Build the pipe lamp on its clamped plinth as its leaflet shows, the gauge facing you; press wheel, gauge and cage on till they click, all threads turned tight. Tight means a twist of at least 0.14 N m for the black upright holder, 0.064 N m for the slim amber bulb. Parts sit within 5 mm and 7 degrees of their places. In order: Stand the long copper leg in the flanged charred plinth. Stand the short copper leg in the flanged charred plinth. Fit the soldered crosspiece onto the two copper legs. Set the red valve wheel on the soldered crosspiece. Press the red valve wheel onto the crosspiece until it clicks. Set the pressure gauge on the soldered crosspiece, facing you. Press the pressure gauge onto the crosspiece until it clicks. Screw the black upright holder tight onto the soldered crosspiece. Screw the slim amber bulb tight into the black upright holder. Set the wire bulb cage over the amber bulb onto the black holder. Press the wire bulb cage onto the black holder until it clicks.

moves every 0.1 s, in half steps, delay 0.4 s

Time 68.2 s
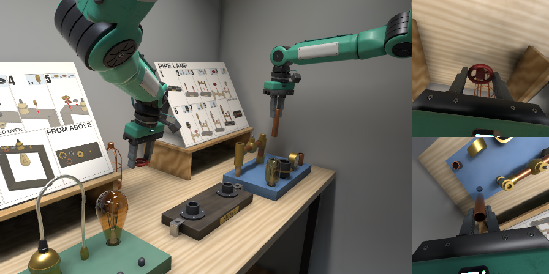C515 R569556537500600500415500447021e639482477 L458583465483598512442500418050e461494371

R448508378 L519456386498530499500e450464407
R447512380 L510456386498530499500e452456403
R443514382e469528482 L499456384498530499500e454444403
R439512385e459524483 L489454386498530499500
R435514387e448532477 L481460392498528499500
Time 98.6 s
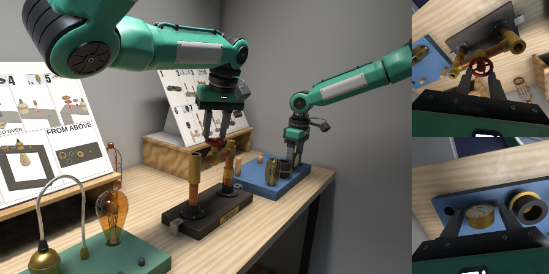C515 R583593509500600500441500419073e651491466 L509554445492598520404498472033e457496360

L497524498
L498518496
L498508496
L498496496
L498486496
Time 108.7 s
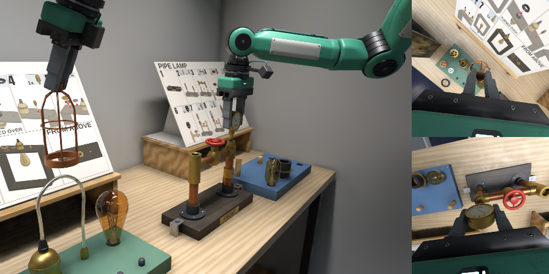C515 R522550458500600500441500419051e615497464 L439519384466594502506500600017e423434302

R502500501
R502504501
R502506501
R503506499
R504506500
R504508500
R503510499
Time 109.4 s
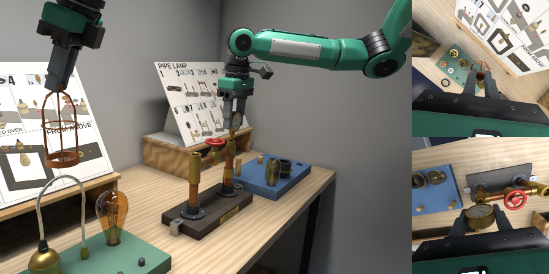C515 R522550459500600500441500419051e615497464 L439519384466594502506500600017e423434303

R503510499
R503508499
R503506499
hold
hold
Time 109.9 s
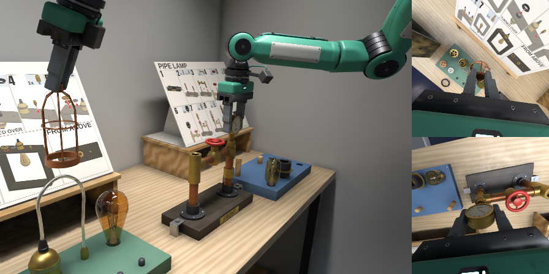C515 R522553459500600500441500419051e615497464 L439519384466594502506500600017e423434303

R503498499
hold
hold
hold
R503500499500500500511
R503498499
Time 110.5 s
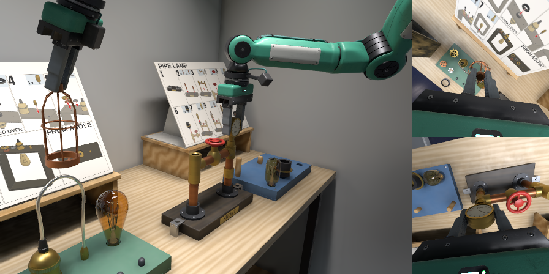C515 R522554459500600500441500419051e615498463 L439519384466594502506500600017e423434303

R503486499
R503470499
R503458499
R503450499
R503458499
R503472499
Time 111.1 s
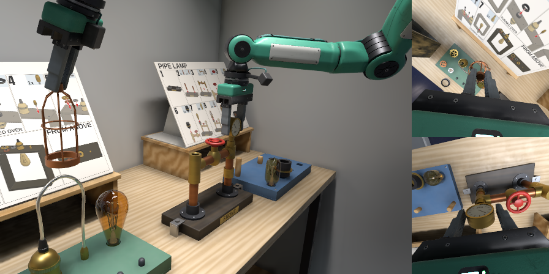C515 R522552459500600500441500419062e615497464 L439519384466594502506500600017e423434303

R503486499
hold
hold
R503498499500500500460
R503498499500500500460
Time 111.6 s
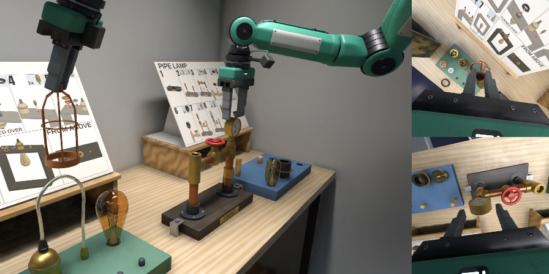C515 R522543459500600500441500419062e615495466 L439519384466594502506500600017e423434303

R503502499500500500460
R503506499502500501462
R504512498
R504516498
R504518500
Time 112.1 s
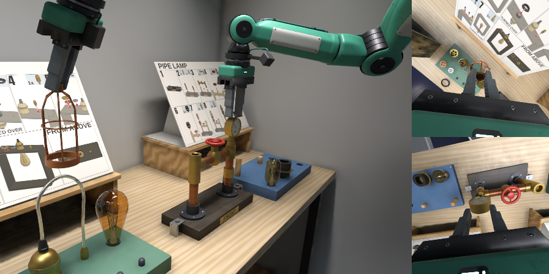C515 R522542459501600500441500419027e614495466 L439519384466594502506500600017e423434303

R504522500
R503522502
hold
R504516500
R504508500
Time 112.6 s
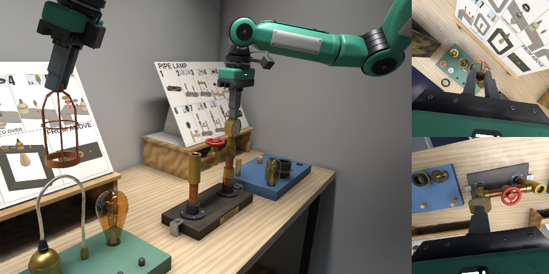C515 R522544459500600501441501419000e615496465 L439519383466594502506500600017e423434303

R504496500
R505486499
R504484498
hold
hold
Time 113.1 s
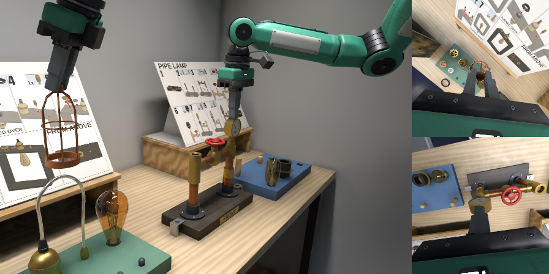C515 R522544459501600500441501419000e614496465 L439519384466594502506500600017e423434303

hold
R503488502500500500540
R509476505500496500540
R530478517500484500540
R553488532500468500540
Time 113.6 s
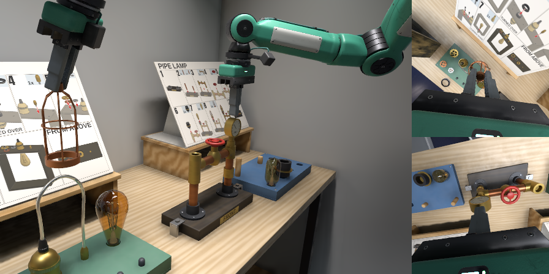C515 R522542459500600501441501419000e615495466 L439519384466594502506500600017e423434303

R575500550500446500540
R589510562500426500540
R596518566500418500540
R597522564500416500540
R592530561501414498528
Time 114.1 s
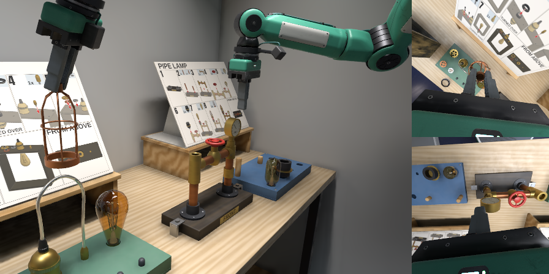C515 R530538464500600501457501410000e620492469 L439519384466594502506500600017e423434303

R586542558501414498500
R579560554500416500500
R570576547500416500500e536474505
R552592534501414498500
R535602524503416499500
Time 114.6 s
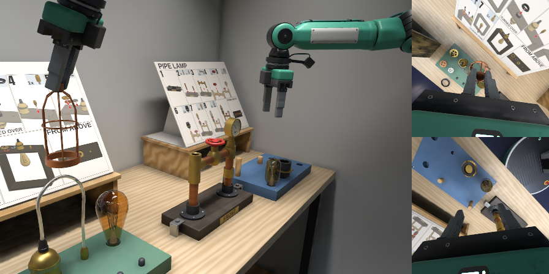C515 R555545482500600500534500406070e645479478 L439519384466594502506500600017e423434302

R519606511502418501500
R508602502500426500500
R503586499500450500500
R501566498502474501500
R501544498
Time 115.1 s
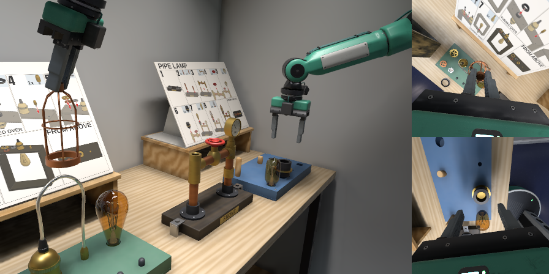C515 R570573492500600500594500465070e652476478 L439519384466594502506500600017e423434303

R504526498
R503510499
hold
hold
R501498498500500500472
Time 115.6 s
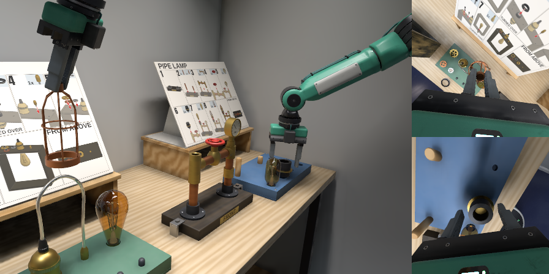C515 R570589492500600500599500490070e645482476 L439519384466594502506500600017e423434303

hold
hold
R502496501
R502484501
R501466498500498500494
R501438498500488500500
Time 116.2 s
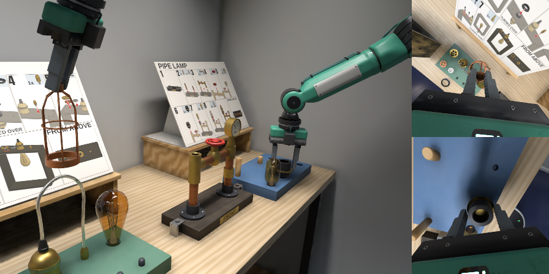C515 R570590492500600500599500490046e645482476 L439519384466594502506500600017e423434302

R500410496500476500500
R496390484500462500500
R486380469500450500500
R472386447500444500500e499452530
R459400426498442499500
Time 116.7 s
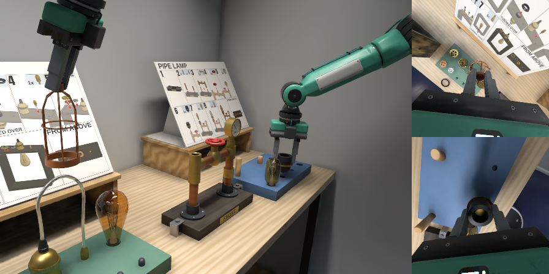C515 R570580492500600500600500496046e650476479 L439519384466594502506500600017e423434302

R447420408498442499500
R436436399498442499500
R428452397500442500500
R422462398500444500500
R416468401500444500500
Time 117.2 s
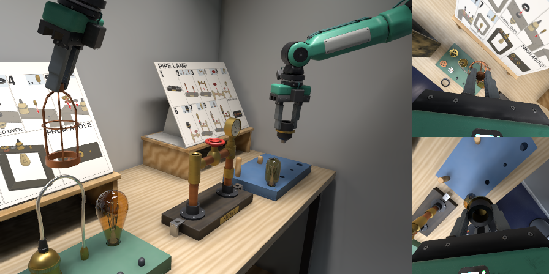C515 R564553482500600500592500538046e651466485 L439519384466594502506500600017e423434302

R408468406498442499500
R402468414498444499500
R398472421500444500500
R393478430500444500500
R390486435499444502500
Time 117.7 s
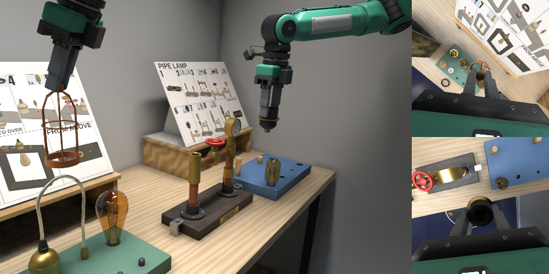C515 R541539452500600500554500584046e621468488 L439519384466594502506500600017e423434303

R395508442499446502500
R409528453499450502500
R439544470499460502500
R468552484501472503500
R490544494501486503500
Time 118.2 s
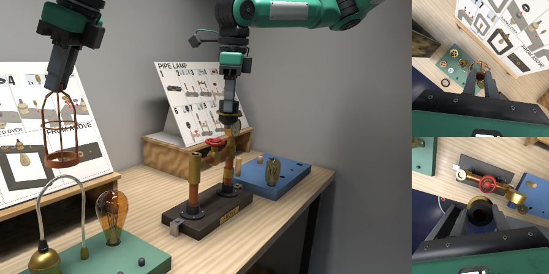C515 R514534434501600499508500600046e591467482 L439519384466594502506500600017e423434303

R502528501
R504512500
hold
hold
R503498499
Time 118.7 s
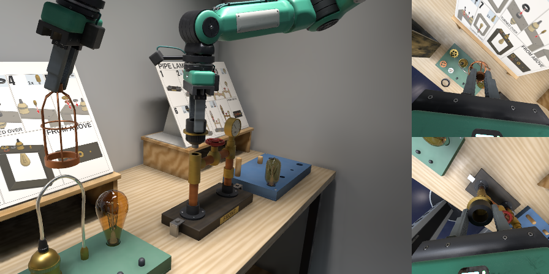C515 R498545426501600500476501597046e576469473 L439519384466594502506500600017e423434303

hold
R503502502
R504504505
R505504503
R503504502
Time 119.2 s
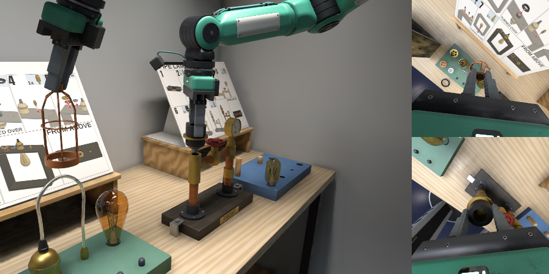C515 R498547426501600500476501597046e576470472 L439519384466594502506500600017e423434303

R503506499
R503506499
R503504499
R503504499500502500500
R503502499500516500500
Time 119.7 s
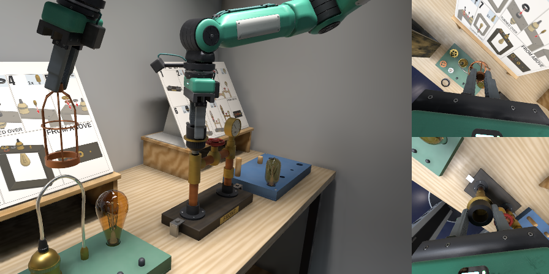C515 R498549427501600499476501597046e576471472 L439519384466594502506500600017e423434303

R503502499500534500500
R503502499500566500500
R503502499500596500500
R503502499502608501500
R504502500502610501500
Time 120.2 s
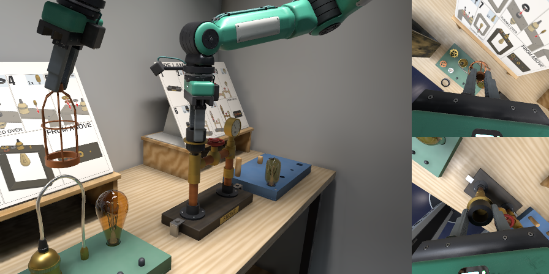C515 R498550427501600499484501599046e577473471 L439519384466594502506500600017e423434303

R504502500500612500500
R504500500501612498500
R504500500500610500500
R504500500500610500500
R504500500500610500500
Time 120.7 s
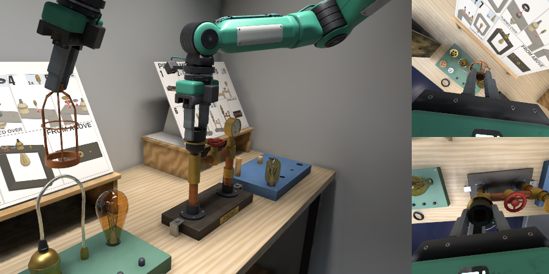C515 R498550427501600499560500580046e581480468 L439519384466594502506500600017e423434303

R504500500500610500500
R504500500500610500500
R504500500500610500500
R504500500500610500500
R504500500498610499500
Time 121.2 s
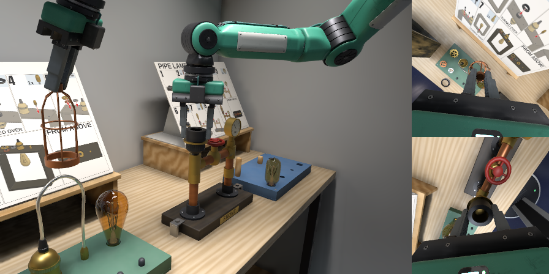C515 R498550427501600500597499478046e586494457 L439519384466594502506500600017e423434303

R504500500498608499500
R504500500500610500500
R504500500500610500500
R503500499500610500500
R503500499500608500500
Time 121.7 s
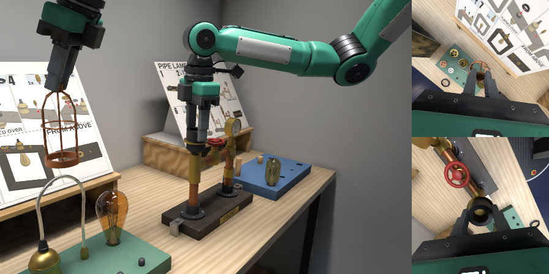C515 R499550427501600500539499408046e589502447 L439519384466594502506500600017e423434303

R504500500500608500500e494518437
R504500500500610500500e493512443
R503500499500610500500e495506465
R503500499499610502500e496502491
R503500499499608502500e497500501
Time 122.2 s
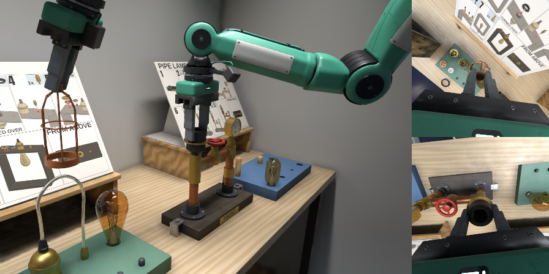C515 R499550427501600500441501420046e590510429 L439519384466594502506500600017e423434303

R503500499500608500500e496498502
R503500499500608500500e496498502
R503500499500610500500e498498503
R502500501500610500500e497498501
R502500501502608501500e497498498
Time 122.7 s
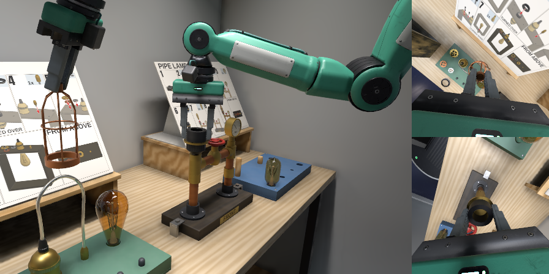C515 R499550427501600500402501521046e589512421 L439519384466594502506500600017e423434303

R503500499502602501500e497500498
R503500499502564501500
Re496498502
hold
R502500501500500500500
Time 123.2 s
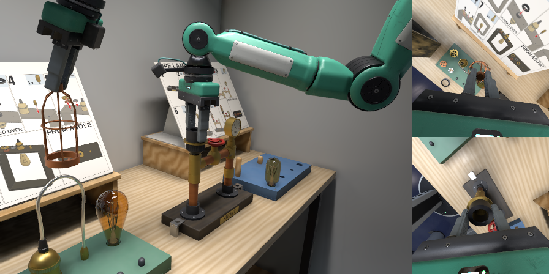C515 R498550427501600499468501595046e589512421 L439519384466594502506500600017e423434303

hold
hold
R504500500502500501511
R504500500502498501500
R503500499500484500500
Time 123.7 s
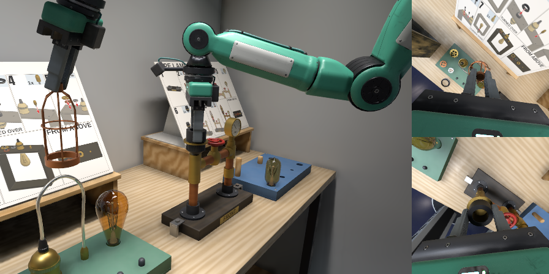C515 R498550427501600499487501599046e589512421 L439519384466594502506500600017e423434303

R501498498500464500500
R501498498499432502500
R503496499499404502500e502480565
R504498500500392500500
R502498501500392500500
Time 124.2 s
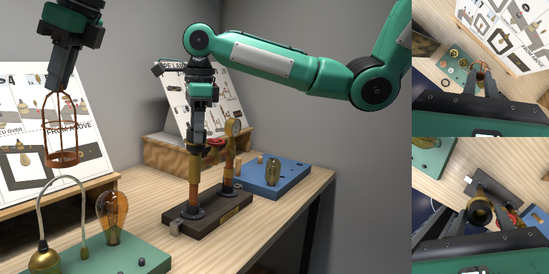C515 R498551427502600499478501598057e589512423 L439519384466594502506500600017e423434303

R503498499499392502500e493470565
R503498499497390501500
R503496499498390499500
R503496499500392500500e487462555
R504498498499392502500
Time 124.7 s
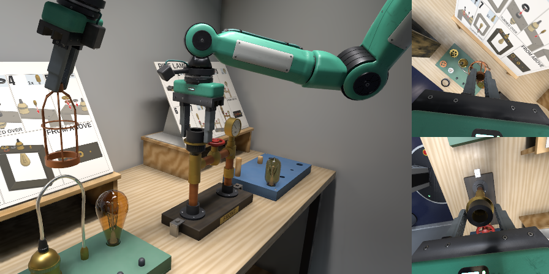C515 R498551427501600500414501551057e590507437 L439519384466594502506500600017e423434303

R503498499498392499500
R503498499498390499500
R503498499500390500500e482456543
R504498498499392502500
R503498499498392499500
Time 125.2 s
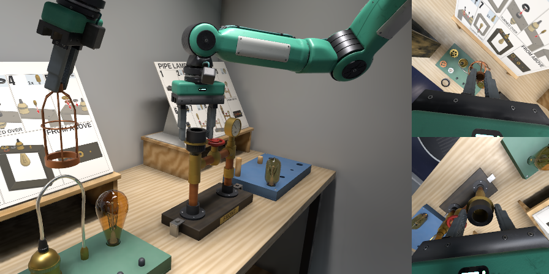C515 R499551427501600500413501451057e588498453 L439519384466594502506500600017e423434303

R503498499500390500500
R503496499499390502500
R503498499500392500500e479456525
R503498499500392500500
R503498499500390500500
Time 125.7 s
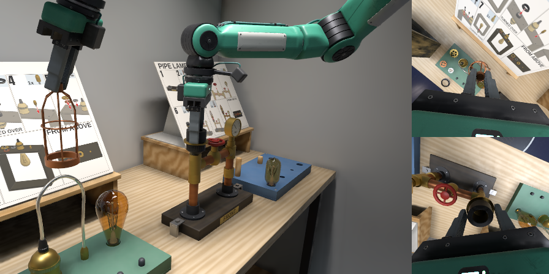C515 R499551427501600500498500400057e583487463 L439519384466594502506500600017e423434303

R503498499500390500500
R503496499500392500500
R504498498498392499500
R504498498497390501500e477462512
R503498499499390502500
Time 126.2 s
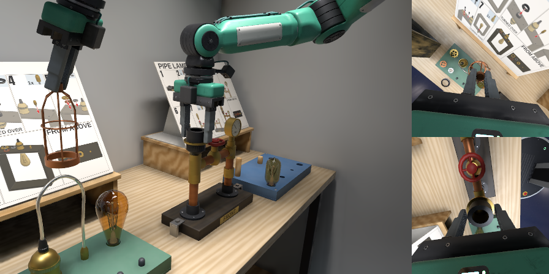C515 R499551427501600500585499448057e578476470 L439519384466594502506500600017e423434303

R503498499500392500500
R503498499500390500500
R503496499499390502500
R503496499499392502500
R503498499500392500500e479470500
